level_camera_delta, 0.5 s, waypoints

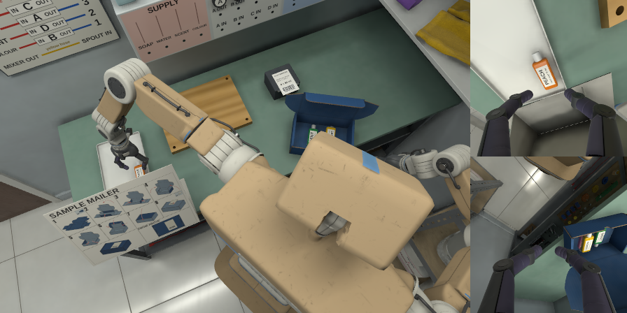R 471 1017 371, -7 94 34, -91 -20 35, 20, tips 0 -19 146, 0 18 146. L -432 1077 400, 1 98 -21, 100 -2 -2, 52, tips 0 34 146, 0 -34 147. Base. Camera 1173, -4 93 38, 100 4 0

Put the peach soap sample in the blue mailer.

R500500500500500500501t500500500i500500500 L489560497501500503501i500500500
